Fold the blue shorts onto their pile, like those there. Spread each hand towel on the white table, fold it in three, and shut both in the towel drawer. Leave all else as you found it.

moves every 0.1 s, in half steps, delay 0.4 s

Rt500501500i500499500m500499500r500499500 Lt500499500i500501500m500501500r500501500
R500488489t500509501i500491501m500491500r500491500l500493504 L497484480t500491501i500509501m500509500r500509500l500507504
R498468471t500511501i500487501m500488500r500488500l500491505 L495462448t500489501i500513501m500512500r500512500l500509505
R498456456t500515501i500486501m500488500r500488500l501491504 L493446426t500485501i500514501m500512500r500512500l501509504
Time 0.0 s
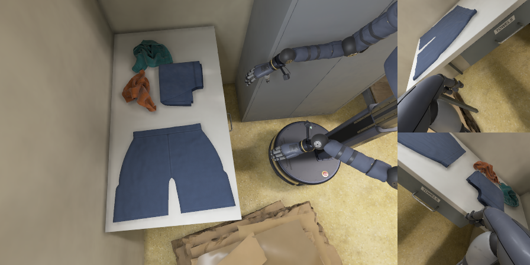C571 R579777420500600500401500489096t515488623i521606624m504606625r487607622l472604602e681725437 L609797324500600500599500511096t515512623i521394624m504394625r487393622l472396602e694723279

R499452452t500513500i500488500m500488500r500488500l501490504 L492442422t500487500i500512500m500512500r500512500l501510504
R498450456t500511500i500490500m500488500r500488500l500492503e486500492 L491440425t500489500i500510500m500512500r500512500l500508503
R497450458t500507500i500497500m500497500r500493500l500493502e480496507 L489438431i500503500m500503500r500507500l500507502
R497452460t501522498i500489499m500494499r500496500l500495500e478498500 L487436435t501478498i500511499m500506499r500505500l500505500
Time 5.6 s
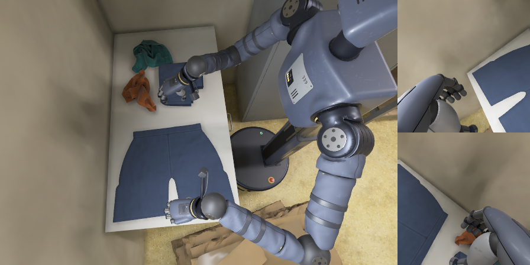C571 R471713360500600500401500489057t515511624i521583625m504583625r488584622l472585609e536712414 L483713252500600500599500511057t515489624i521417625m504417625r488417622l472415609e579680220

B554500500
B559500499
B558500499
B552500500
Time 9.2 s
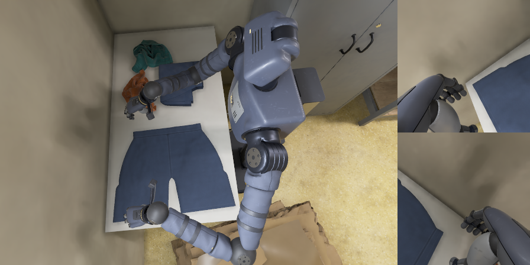C571 R426746355500600500401500489057t515511624i521583625m504583625r488584622l472585609e492742409 L438746247500600500599500511057t515489624i521417625m504417625r488417622l472415609e534710215

R499540502e500540500 L500538500e500542500
R500538500e500540500 L500538500e500540500
R502534501e496538499 L499534502e498538499
R502522501e493532497 L500524500e496532499
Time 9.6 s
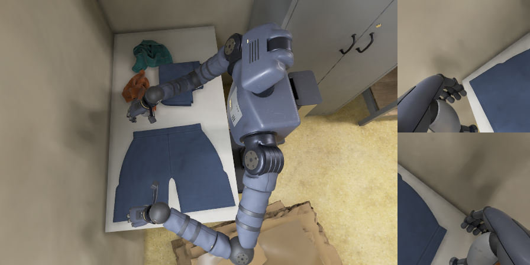C571 R426755355500600500401500489057t515511624i521583625m504583625r488584622l472585609e492751409 L438755247500600500599500511057t515489624i521417625m504417625r488417622l472415609e534719215

R500512500e494518498
L502502501
R500500500
hold
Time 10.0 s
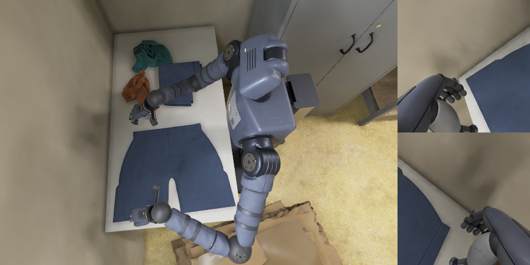C571 R426763355500600500401500489057t515511624i521583625m504583625r488584622l472585609e492760409 L438763247500600500599500511057t515489624i521417625m504417625r488417622l472415609e534728215

hold
R498504499t500502500i500499500r500499500 L494504500t500498500i500501500r500501500
R486518497t500506500i500495500m500495500r500495500l500496500 L467518498t500494500i500505500m500505500r500505500l500504500
R474532494 L437532497
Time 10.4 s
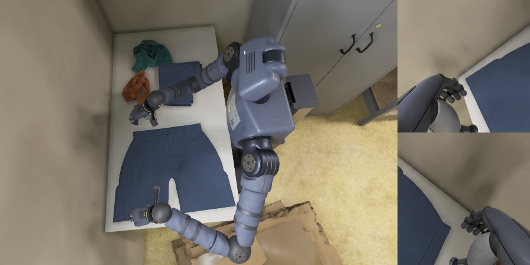C571 R426763355500600500401500489057t515511624i521583625m504583625r488584622l472585609e491762409 L438763247500600500599500511057t515489624i521417625m504417625r488417622l472415609e534730215

R469540492t500505500i500495500r500495500l500496500 L422540497i500505500r500505500l500504500
R469540492t500503500i500499500m500500501r500496500l500497500e494494509 L423540498t501497500i500502500m500500501r500503500l500503500
R472538493t501515498i500493499m500497499e488488519 L431540496t501486498i500507500m500503500
R476538495t500503500i500498500m500499500r500499500e493492512 L435538496t500496500i500502500m500501500
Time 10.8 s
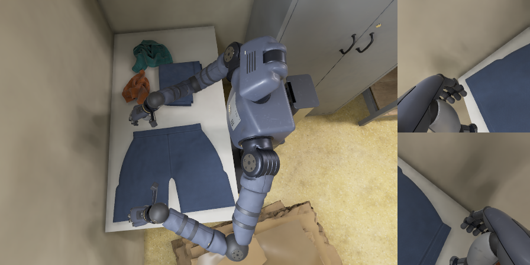C571 R424766354500600500401500489052t515514624i521580625m504581625r488581622l472583610e491762409 L434766247500600500599500511051t515486624i521420625m504420625r488419622l472417610e532732216

R476540495t500512498i500492499m500495499 L439538497t501488498i500507499m500505499
R474540494t499493501i500502501m500499501 L441540496t500507501i500497500m500501500
R476540495 L446540496
R479540494 L449540497t499509501m500498501
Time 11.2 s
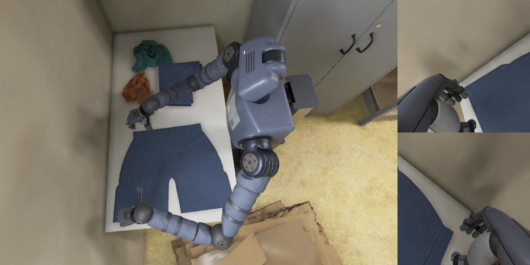C571 R417774353500600500401500489038t516523623i521575625m504577625r488577622l472579609e490761410 L418774246501600500599499511038t515477624i521426625m504423625r488423622l472421609e519737224

R481540494i500502500 L453540499
R481540494 L453540499m500499500
R481542494e492494503 L456542498
R480544496e486488509 L460542499
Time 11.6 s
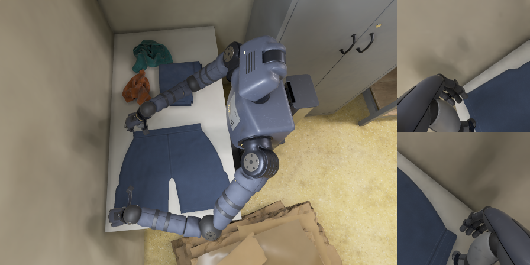C571 R412783352500600500401500489040t515520624i521575626m504576625r488577622l472579609e490761409 L405783245501600500599499511040t515480624i521425625m504425625r488423622l472421609e509740233

R483540500e491492507 L468540498
R490534498 L480536501
R496528499 L492528499
R501524498 L498524499
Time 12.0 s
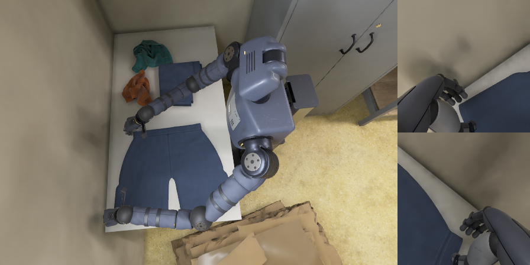C571 R408792350500600500401500489043t515518624i521576625m504576626r488577622l472579609e489761408 L395792245501600500599499511044t515482624i521424625m504424625r488423622l472421609e500740241

R503522499 L501522498
R500520500 L502522501
R499518502 L500518500
R500512500 L499512502
